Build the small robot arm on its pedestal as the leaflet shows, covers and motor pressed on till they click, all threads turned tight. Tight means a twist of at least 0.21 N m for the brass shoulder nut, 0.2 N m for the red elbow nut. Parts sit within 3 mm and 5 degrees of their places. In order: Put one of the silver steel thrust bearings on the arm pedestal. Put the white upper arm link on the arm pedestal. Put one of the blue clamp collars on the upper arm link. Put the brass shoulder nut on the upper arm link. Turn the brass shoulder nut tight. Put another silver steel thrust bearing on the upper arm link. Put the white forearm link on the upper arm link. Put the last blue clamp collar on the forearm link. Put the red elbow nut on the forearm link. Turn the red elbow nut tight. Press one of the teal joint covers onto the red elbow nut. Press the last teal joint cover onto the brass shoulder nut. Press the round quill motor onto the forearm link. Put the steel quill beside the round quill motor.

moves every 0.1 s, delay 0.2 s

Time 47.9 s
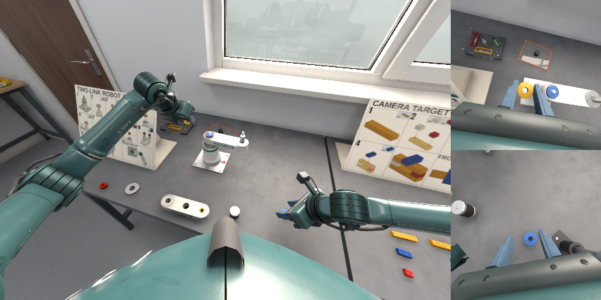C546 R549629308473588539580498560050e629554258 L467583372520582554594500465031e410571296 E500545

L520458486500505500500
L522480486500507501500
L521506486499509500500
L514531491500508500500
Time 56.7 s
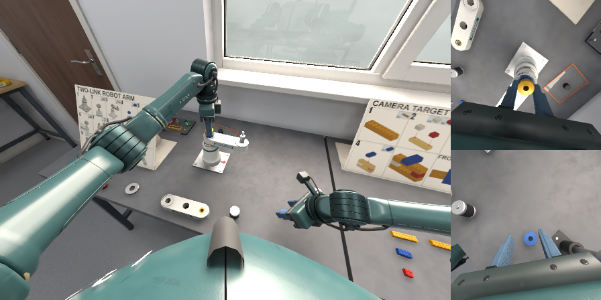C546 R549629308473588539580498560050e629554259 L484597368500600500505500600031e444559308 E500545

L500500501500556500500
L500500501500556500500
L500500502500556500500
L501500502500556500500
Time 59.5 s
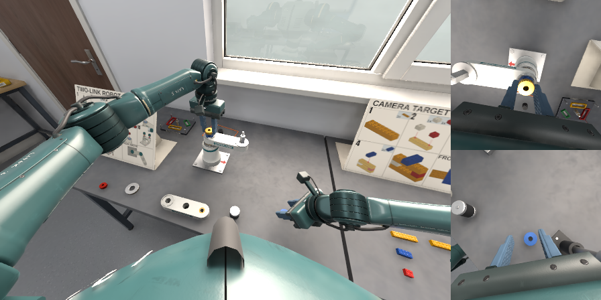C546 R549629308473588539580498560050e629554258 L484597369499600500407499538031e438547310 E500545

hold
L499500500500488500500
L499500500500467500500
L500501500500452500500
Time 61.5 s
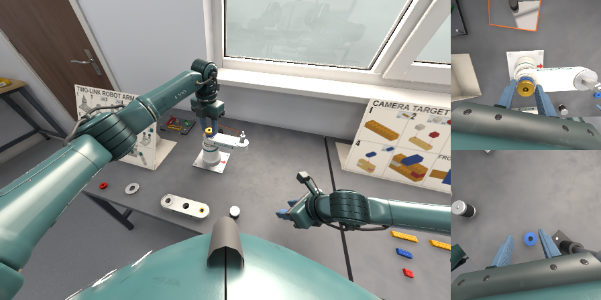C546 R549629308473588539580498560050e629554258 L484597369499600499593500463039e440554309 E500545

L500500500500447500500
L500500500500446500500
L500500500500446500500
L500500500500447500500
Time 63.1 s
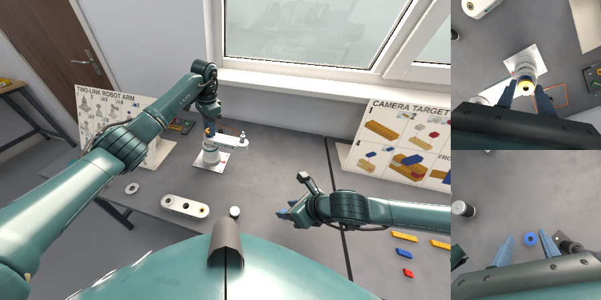C546 R549629308473588539580498560050e629554258 L484597368500600500448500585039e445560308 E500545

hold
hold
hold
L500500500500513500500
L500500500500534500500
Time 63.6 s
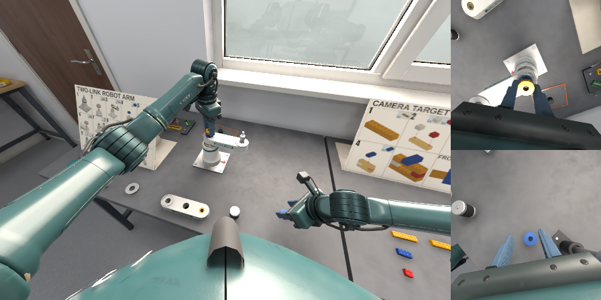C546 R549629308473588539580498560050e629554258 L484597368500600500448500585031e445560308 E500545

L500500500500549500500
L500500500500554500500e498496502
L500500501500555500500
L500500501500555500500
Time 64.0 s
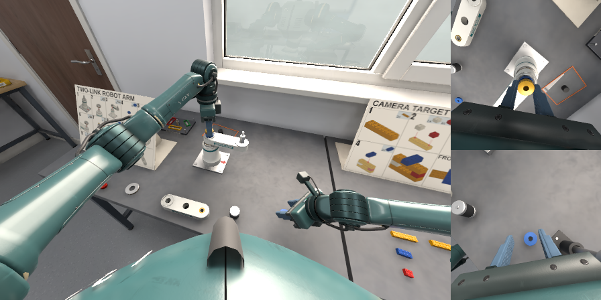C546 R549629308473588539580498560050e629554259 L484597368500600500509500600031e443559308 E500545

L500500501500555500500
L500500501500555500500
L500500502500555500500
L500500502500555500500
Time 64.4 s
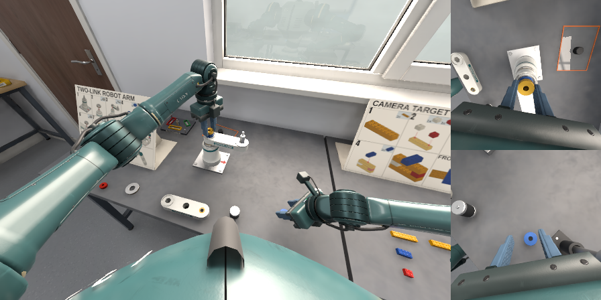C546 R549629308473588539580498560050e629554259 L484597368500600500579500561031e441556309 E500545

L500500502500554500500
L501500502500554500500e501496501
L501500502501555500500
L501500502501555500500
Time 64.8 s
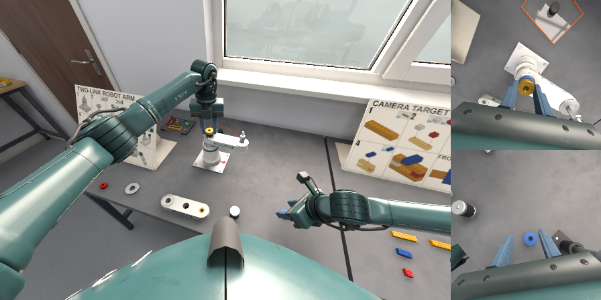C546 R549629308473588539580498560050e629554259 L484597368500600499600500494031e440554309 E500545

L501500502501555500500
L502500502501555500500
L502500502500555500500
L502500502500554499500
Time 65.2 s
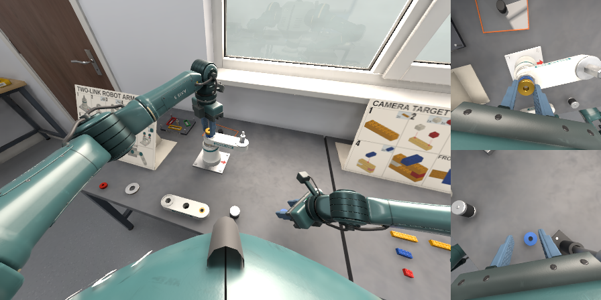C546 R549629308473588539580498560050e629554259 L484597368499600499554500416031e439552310 E500545

L502500501500555499500
L502500501500555499500e500500500
L502500501500555499500
L502500501500555500500
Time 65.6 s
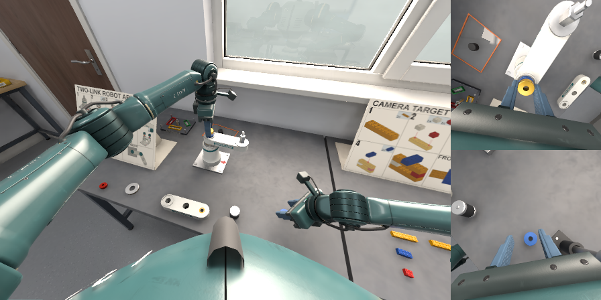C546 R549629308473588539580498560050e629554259 L484597368499600500486499401031e439550310 E500545

L502500500500555500500
L502500500499555500500
L502500500499555500500
L502500500500555500500
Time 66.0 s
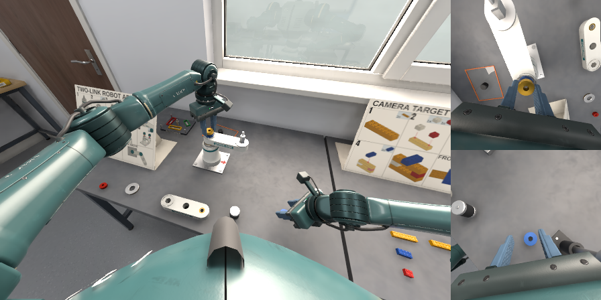C546 R549629308473588539580498560050e629554258 L484598368499600500418499443031e438550310 E500545

L502500500500555500500
L501500500499555500500
L501500500499542500500
L501500500500521500500
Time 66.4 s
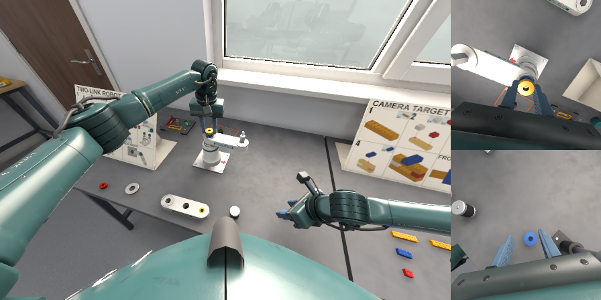C546 R549629308473588539580498560050e629554259 L484598369500600500405500531031e438547310 E500545

hold
hold
L501500500500500500510
L501500500500500500508
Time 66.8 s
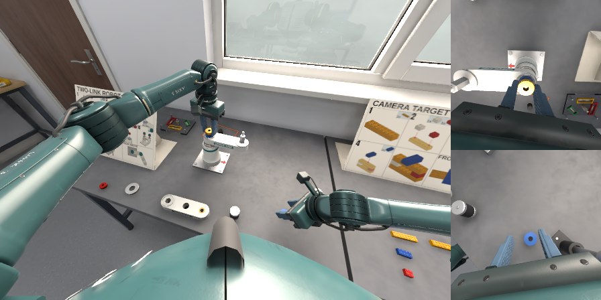C546 R549629308473588539580498560050e629554258 L484598369500600500412500548031e438547310 E500545

L500500500
hold
L499500500500496500500
L500500500500477500500
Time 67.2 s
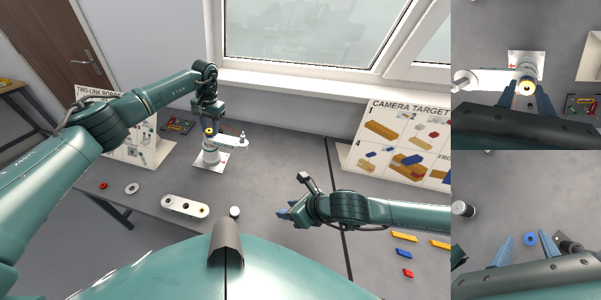C546 R549629308473588539580498560050e629554258 L484598368500600500413500548039e438547310 E500545

L500500500500456500500e501505499
L500500500500447500500
L500500500500446500500
L500500500500446500500
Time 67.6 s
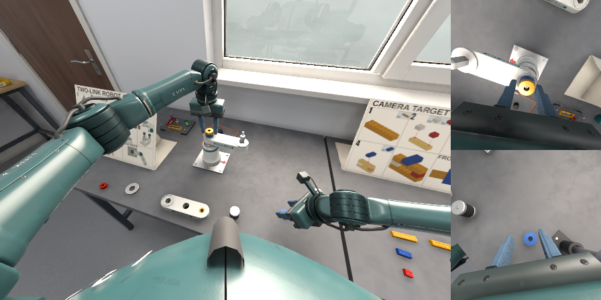C546 R549629308473588539580498560050e629554258 L484598368499600500400499506039e438548310 E500545

L500501500500445500500
L500500500500445500500
L500500500500445500500
L500500500501445500500e501507499
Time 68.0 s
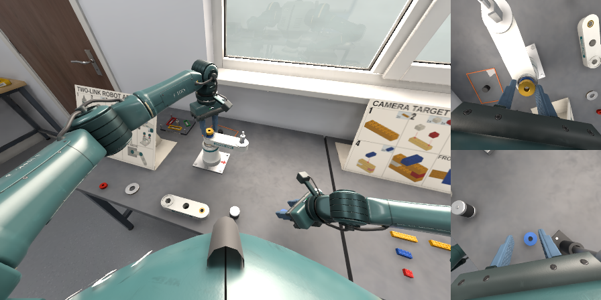C546 R549629308473588539580498560050e629554258 L484598369499600499427499431039e439549310 E500545

L500500500501445500500
L500500500500446500500
L500500500500445500500
L500500500500445500500
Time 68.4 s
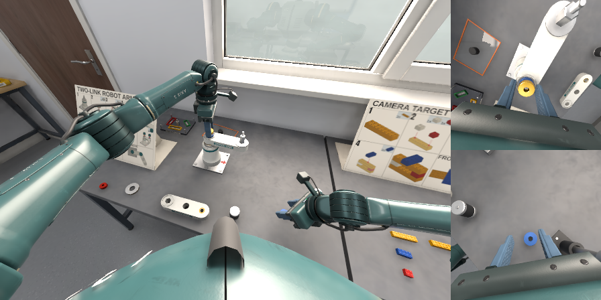C546 R549629308473588539580498560050e629554259 L484598369499600500511500401039e439552310 E500545

L500500500500445500500
L500500500500446500500
L500500500500446500500
L500500500500445500500e503507499
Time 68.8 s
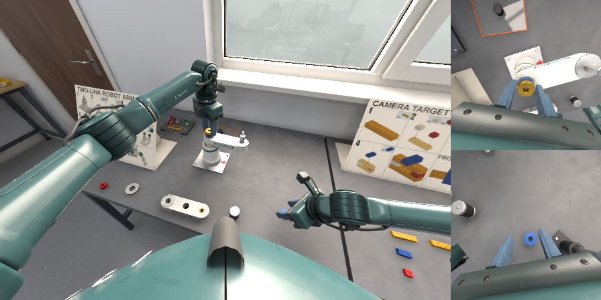C546 R549629308473588539580498560050e629554259 L484598369499600499574500433039e440552310 E500545

L500500499500445500500
L500500500500445500500
L500500500501445501500
L500501500500445501500
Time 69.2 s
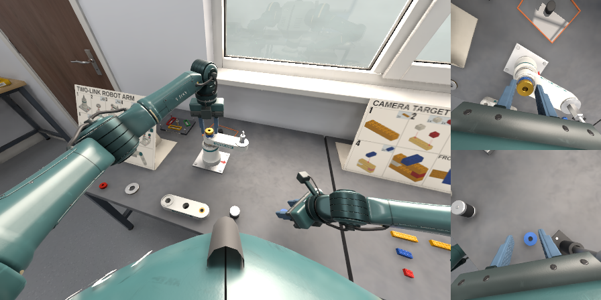C546 R549629308473588539580498560050e629554258 L484597368500600499600500508039e441555309 E500545

L500500500500445500500
L500500500500446500500
L500500500500446500500e506508498
L500500500500445500500
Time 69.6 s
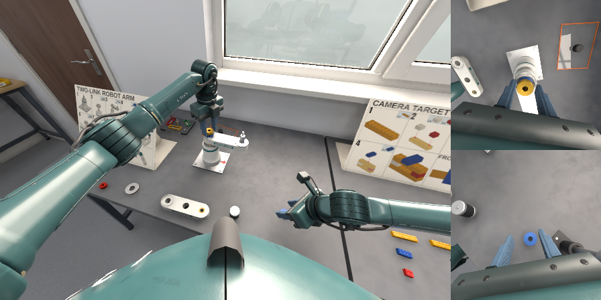C546 R549629308473588539580498560050e629554258 L484597368500600500561501579039e442556309 E500545

L500501500500445500500
L500500500500445500500
L500500500500449500500
L500500500500468500500
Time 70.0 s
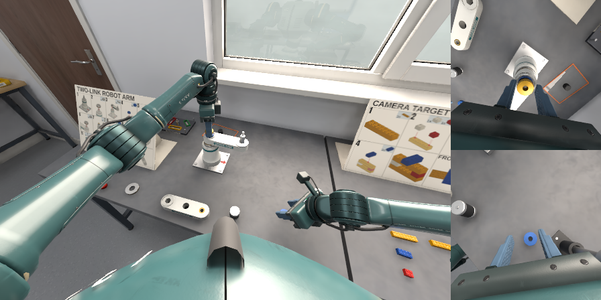C546 R549629308473588539580498560050e629554258 L484598369500600500474500596039e444560308 E500545

hold
hold
L500500500500500500482
hold
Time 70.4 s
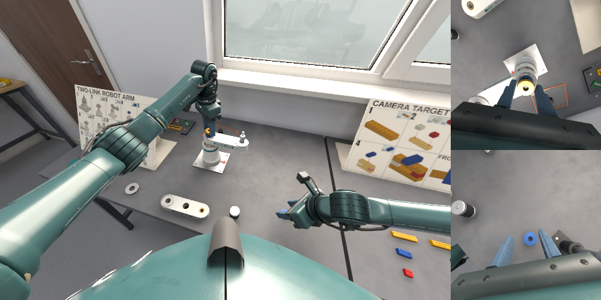C546 R549629308473588539580498560050e629554258 L484598368500600500448500585039e445560308 E500545

hold
hold
L500500500500504500500
L500500500500523500500
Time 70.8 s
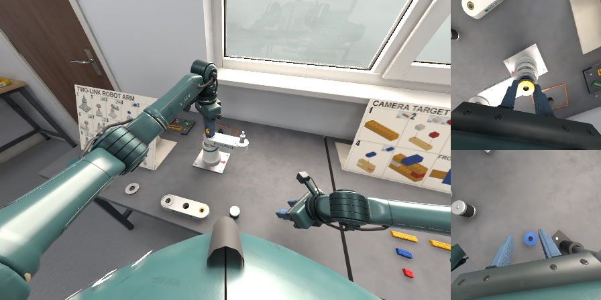C546 R549629308473588539580498560050e629554258 L484598368500600500448500585031e445560308 E500545

L500500500500543500500
L500500500500553500500
L500500501500555500500
L500500501500555500500
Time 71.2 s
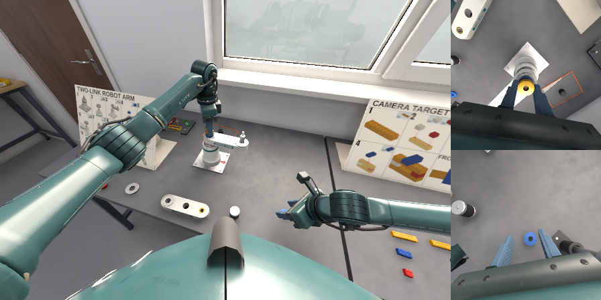C546 R549629308473588539580498560050e629554259 L484598368500600499488501599031e444559308 E500545

L500500501500554500500
L500500501500555500500e499497501
L500500501500555500500
L500500502500554500500
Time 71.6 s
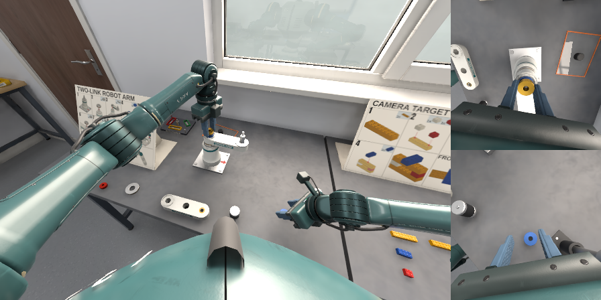C546 R549629308473588539580498560050e629554259 L484598368500600499565501576031e442557309 E500545

L500500502500555500500
L501500502500555500500
L501500502501554500500
L501500502501554500500
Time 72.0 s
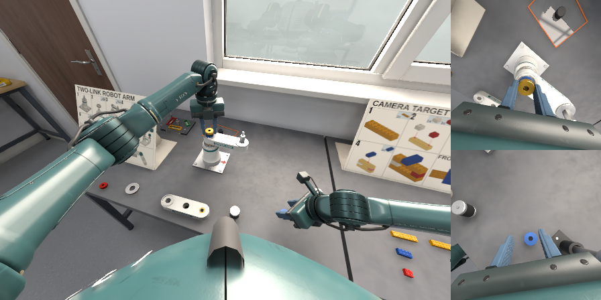C546 R549629308473588539580498560050e629554259 L484598368499600499600501504031e441555309 E500545

L501500502500555500500
L502500502500555499500
L502500502500555499500
L502500502500555499500e500498500
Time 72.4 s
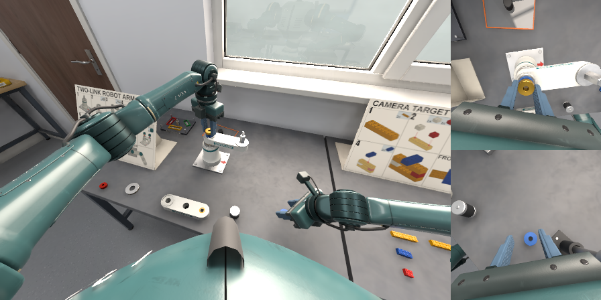C546 R549629308473588539580498560050e629554259 L484598368499600499571500430031e440552310 E500545

L502500501500555499500
L502500501500555499500
L502500501500555499500
L502500501499555500500
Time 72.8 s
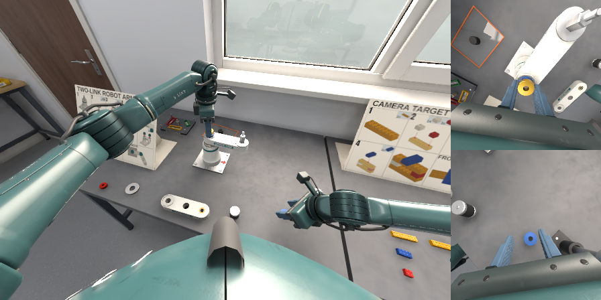C546 R549629308473588539580498560050e629554259 L484598368499600500497500400031e439551310 E500545

L502500501499555500500
L502500500499555500500
L502500500499555500500
L502500500499555500500
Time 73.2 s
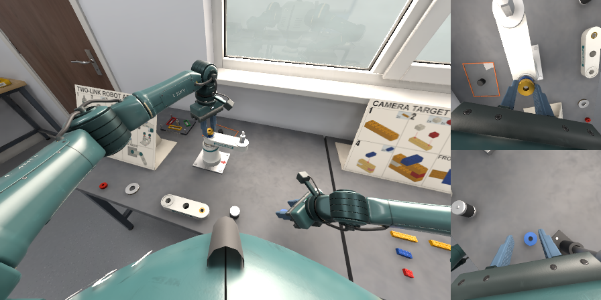C546 R549629308473588539580498560050e629554259 L484598369499600500418499443031e438549310 E500545

L502500500500555500500e501501500
L501500500500554500500
L501500500500551500500
L501500500500533500500
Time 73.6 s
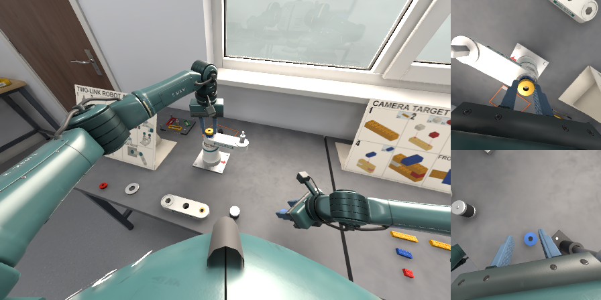C546 R549629308473588539580498560050e629554258 L484598369499600500401499510031e438548310 E500545

hold
hold
L501500500500500500500
L501500500500500500510
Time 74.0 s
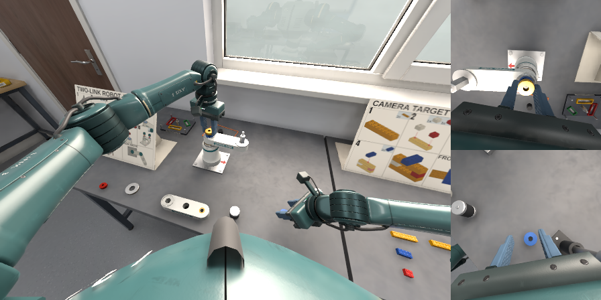C546 R549629308473588539580498560050e629554258 L484598369500600500412500547031e438548310 E500545

L501500500500500500508
L500500500
hold
L499500500500496500500
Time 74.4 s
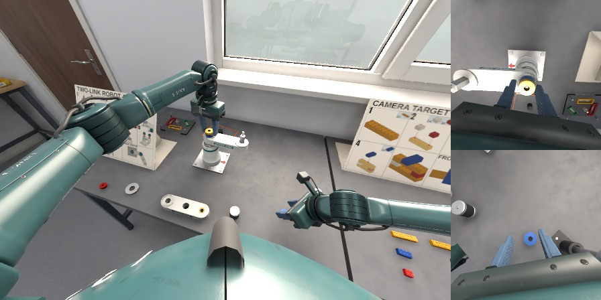C546 R549629308473588539580498560050e629554258 L484598368500600500412500548039e438548310 E500545

L500500500500477500500
L500500500500457500500
L500500500500448500500
L500500500500446500500
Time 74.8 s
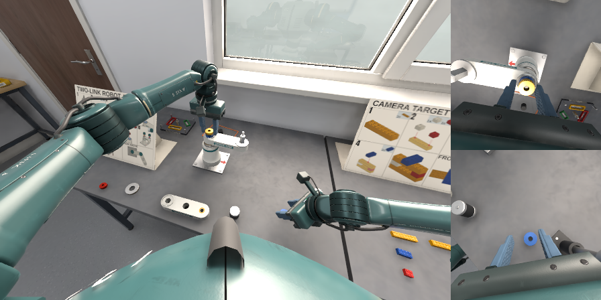C546 R549629308473588539580498560050e629554258 L484598369500600500403500526039e438548310 E500545

L500500500500445500500
L500500500500445500500
L500500500500445500500e502506499
L500500500500445500500
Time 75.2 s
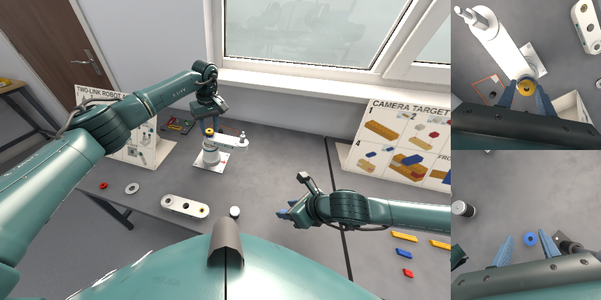C546 R549629308473588539580498560050e629554258 L484598369499600500421499439039e438549310 E500545

L500501500500446500500
L500500500501445500500
L500500500500445500500
L499500500500445500500
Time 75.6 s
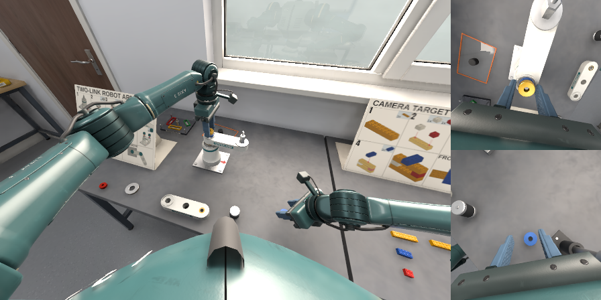C546 R549629308473588539580498560050e629554258 L484598369499600499481499402039e439550310 E500545

L500500500500446500500
L500500500500446500500
L500500499500445500500e502507499
L500500500501446500500
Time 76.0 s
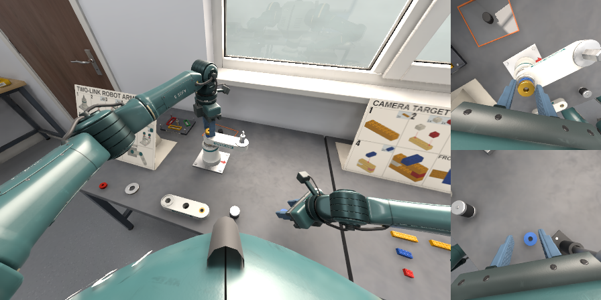C546 R549629308473588539580498560050e629554258 L484598369499600499559500419039e439551310 E500545

L501500500501446500500
L500500500500445500500
L500500500500445500500
L500500500500445500500
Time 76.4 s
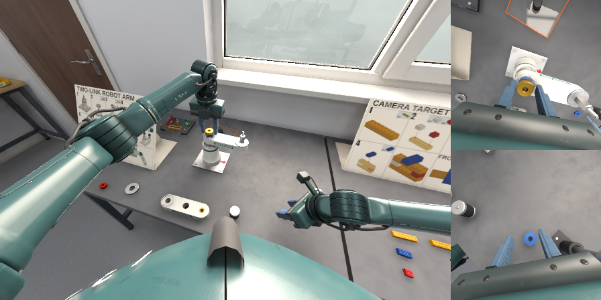C546 R549629308473588539580498560050e629554258 L484598368500600500599500488039e440554309 E500545

L500500500500445500500
L500501500500446500500e505508498
L500500500500445500500
L500500500500445500500
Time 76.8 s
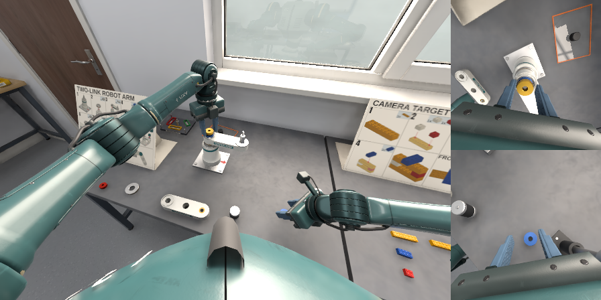C546 R549629308473588539580498560050e629554258 L484598368500600500569500572039e442557309 E500545

L500500500500446500500
L500500500500446500500
L500500500500445500500
L500500500500449500500
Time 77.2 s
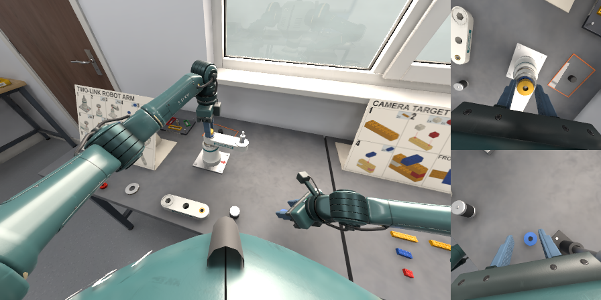C546 R549629308473588539580498560050e629554258 L484598368500600500505500600039e443558308 E500545

L500500500500468500500
hold
L500500500
L500500500500500500481
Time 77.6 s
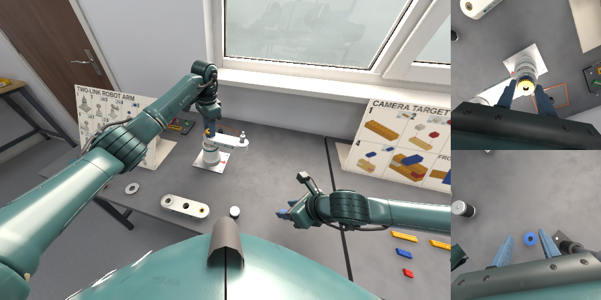C546 R549629308473588539580498560050e629554258 L484598369500600500448500585039e444560308 E500545

hold
hold
hold
L500500500500504500500
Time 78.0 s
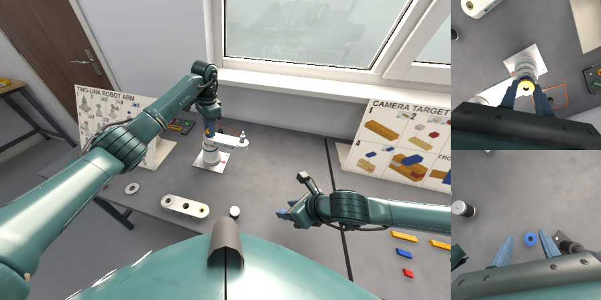C546 R549629308473588539580498560050e629554259 L484598368500600500448500585031e444560308 E500545

L500500500500523500500
L500500500500543500500
L500500500500553500500e498497501
L500500501500555500500
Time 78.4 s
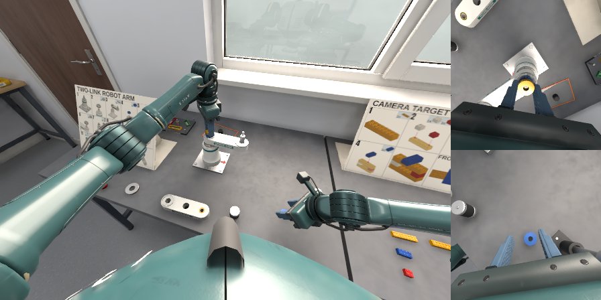C546 R549629308473588539580498560050e629554259 L484598368500600500469500595031e444560308 E500545

L500500501500555500500
L500500501500555500500
L500500501500555500500
L500500502500554500500
